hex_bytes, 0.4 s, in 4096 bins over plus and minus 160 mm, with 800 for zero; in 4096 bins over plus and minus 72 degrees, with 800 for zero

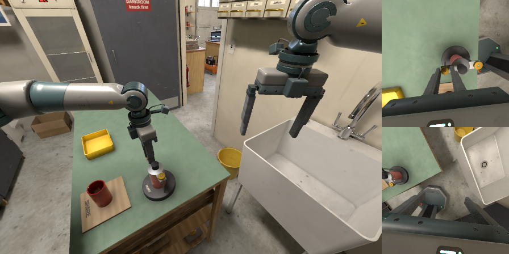R 218 260 330, 0 100 0, 100 0 -7, 128. L -162 447 400, 0 100 -1, 55 0 -83, 31. Base. Camera 1441, 0 60 80, 100 0 0

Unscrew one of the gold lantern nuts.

8008008008008008000008027FB7FB8047FCCF1C2F800800800
